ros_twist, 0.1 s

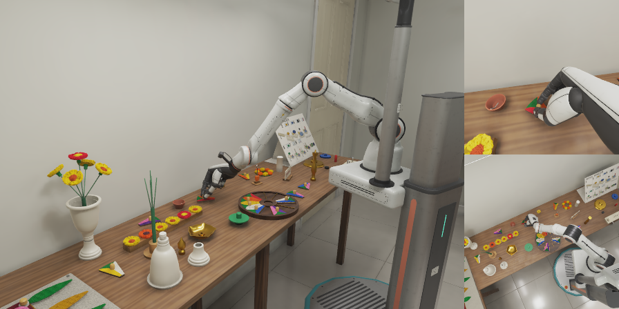R 542 608 34, 4 54 -84, 100 -10 -1, 1, tips 22 50 176, 23 81 178, 9 63 91, -14 59 81, -31 59 73. Base. Camera -822 1272 681, 82 -49 -29, -51 -86 1

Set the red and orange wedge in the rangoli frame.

twist: {linear: {x: -0.010, y: -0.008, z: 0.118}, angular: {x: -0.01, y: 0.01, z: -0.09}}
gripper: {position: 0.000}
thumb: {thumb_x: -0.001, thumb_y: -0.013, thumb_z: 0.001}
index: {index_x: -0.003, index_y: 0.008, index_z: 0.010}
middle: {middle_x: 0.000, middle_y: 0.001, middle_z: 0.017}
ring: {ring_x: 0.000, ring_y: 0.000, ring_z: 0.000}
little: {little_x: 0.000, little_y: 0.000, little_z: 0.000}
cmd_vel: {linear: {x: 0.000, y: 0.000}, angular: {z: 0.00}}
